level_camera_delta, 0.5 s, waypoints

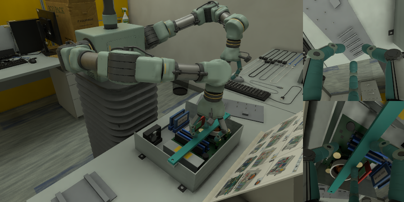R 194 479 568, -1 100 1, -70 -1 72, 68, tips 0 -41 146, 38 22 145, -34 22 145. L 362 401 893, 0 100 -1, -51 -1 -86, 39, tips 0 28 147, 24 -14 147, -24 -14 146. Base. Camera 587, -1 51 86, 100 2 0

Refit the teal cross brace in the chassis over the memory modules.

R501500496499500499496t500499500i496496504m498494504 L503502498500500500501t500500500i500500500m500500500 B500500500
